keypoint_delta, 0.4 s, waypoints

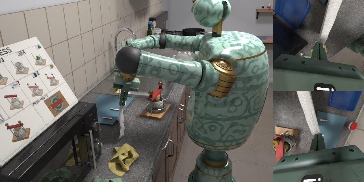R -101 519 1311, -24 97 -2, -97 -24 -8, 2. L -84 517 1087, -25 97 -2, 96 25 10, 2. Base. Camera 726, -1 39 92, 100 4 0

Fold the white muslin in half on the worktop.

R505483496487497511496498520 L457482504485497511494498520 B500500500
